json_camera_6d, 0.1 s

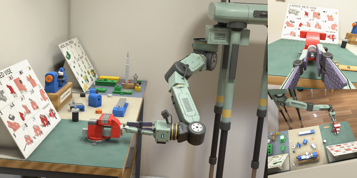R -11 151 1453, -100 -7 7, 9 -33 94, 17. Base. Camera 1355, 4 -97 -24
{"arm": {"position": [-0.011, 0.151, 1.453], "rotation": [0.040, -0.941, -0.337, 0.089, -0.333, 0.939], "gripper": 0.017}, "base": [0.000, 0.000, 0.000]}

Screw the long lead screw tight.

{"arm": {"position": [-0.010, 0.150, 1.453], "rotation": [0.086, -0.989, 0.124, 0.062, 0.129, 0.990], "gripper": 0.014}, "base": [0.000, 0.000, 0.000]}
